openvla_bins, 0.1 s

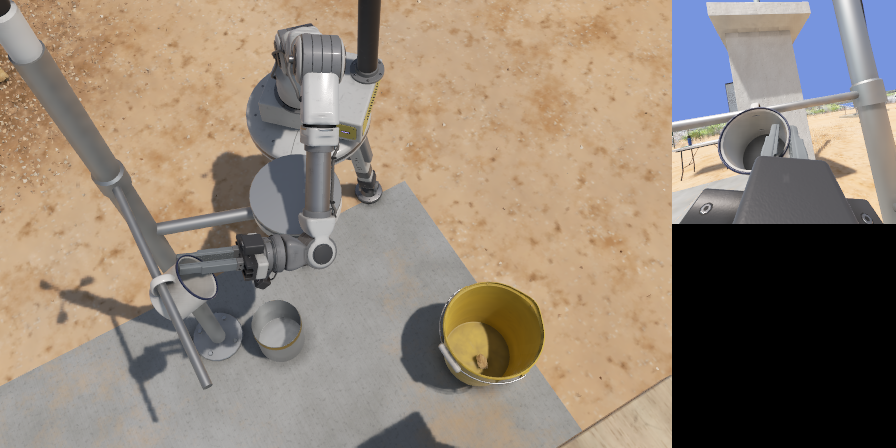R -259 68 1062, -91 9 -40, -35 -68 65, 13. Camera 1936, -2 -44 -90

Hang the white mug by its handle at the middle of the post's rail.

128 128 128 128 128 128 1
